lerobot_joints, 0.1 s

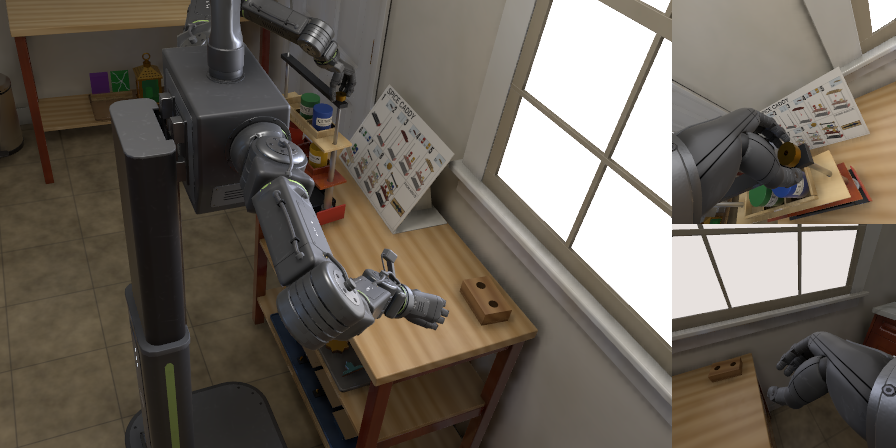R joints 75 102 -124 136 -25 -34 160, 371 -330 303, 46 54 -71, 77 -64 0, 24, tips 13 21 104, 18 58 106, 3 58 105, -11 58 103, -23 60 91. L joints 118 76 -121 132 55 -75 83, 454 309 422, 1 0 -100, -93 -36 -1, 38, tips 12 -14 105, 18 -64 105, 3 -65 106, -11 -65 102, -23 -67 91. Torso joints 923. Base. Camera -264 -1059 1240, 38 68 -63, 91 -40 11
{"right_j1.pos": 75.3, "right_j2.pos": 101.7, "right_j3.pos": -124.2, "right_j4.pos": 135.8, "right_j5.pos": -24.6, "right_j6.pos": -34.4, "right_j7.pos": 160.4, "right_grip.pos": 30, "right_thumb_x.pos": 12.7, "right_thumb_y.pos": 21.2, "right_thumb_z.pos": 104.4, "right_index_x.pos": 17.8, "right_index_y.pos": 57.6, "right_index_z.pos": 105.6, "right_middle_x.pos": 3.0, "right_middle_y.pos": 57.7, "right_middle_z.pos": 105.1, "right_ring_x.pos": -10.8, "right_ring_y.pos": 57.9, "right_ring_z.pos": 102.5, "right_little_x.pos": -23.0, "right_little_y.pos": 59.6, "right_little_z.pos": 91.5, "left_j1.pos": 117.8, "left_j2.pos": 76.3, "left_j3.pos": -121.3, "left_j4.pos": 132.2, "left_j5.pos": 54.5, "left_j6.pos": -75.1, "left_j7.pos": 82.9, "left_grip.pos": 47, "left_thumb_x.pos": 12.0, "left_thumb_y.pos": -14.1, "left_thumb_z.pos": 104.5, "left_index_x.pos": 17.9, "left_index_y.pos": -63.9, "left_index_z.pos": 105.4, "left_middle_x.pos": 3.2, "left_middle_y.pos": -64.7, "left_middle_z.pos": 105.6, "left_ring_x.pos": -10.6, "left_ring_y.pos": -64.6, "left_ring_z.pos": 102.0, "left_little_x.pos": -22.9, "left_little_y.pos": -66.7, "left_little_z.pos": 91.3, "t1.pos": 922.6, "forward.pos": 0.0, "left.pos": 0.0, "turn_left.pos": 0.0}

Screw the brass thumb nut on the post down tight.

{"right_j1.pos": 75.3, "right_j2.pos": 101.7, "right_j3.pos": -124.1, "right_j4.pos": 135.7, "right_j5.pos": -24.5, "right_j6.pos": -34.3, "right_j7.pos": 160.4, "right_grip.pos": 30, "right_thumb_x.pos": 12.7, "right_thumb_y.pos": 21.2, "right_thumb_z.pos": 104.4, "right_index_x.pos": 17.8, "right_index_y.pos": 57.6, "right_index_z.pos": 105.6, "right_middle_x.pos": 3.0, "right_middle_y.pos": 57.7, "right_middle_z.pos": 105.1, "right_ring_x.pos": -10.8, "right_ring_y.pos": 57.9, "right_ring_z.pos": 102.5, "right_little_x.pos": -23.0, "right_little_y.pos": 59.6, "right_little_z.pos": 91.5, "left_j1.pos": 117.8, "left_j2.pos": 76.1, "left_j3.pos": -121.3, "left_j4.pos": 132.0, "left_j5.pos": 54.6, "left_j6.pos": -75.2, "left_j7.pos": 82.8, "left_grip.pos": 42, "left_thumb_x.pos": 13.0, "left_thumb_y.pos": -17.1, "left_thumb_z.pos": 104.5, "left_index_x.pos": 17.9, "left_index_y.pos": -60.9, "left_index_z.pos": 105.4, "left_middle_x.pos": 3.2, "left_middle_y.pos": -61.7, "left_middle_z.pos": 105.6, "left_ring_x.pos": -10.6, "left_ring_y.pos": -61.6, "left_ring_z.pos": 102.0, "left_little_x.pos": -22.9, "left_little_y.pos": -62.7, "left_little_z.pos": 91.3, "t1.pos": 922.6, "forward.pos": 0.0, "left.pos": 0.0, "turn_left.pos": 0.0}
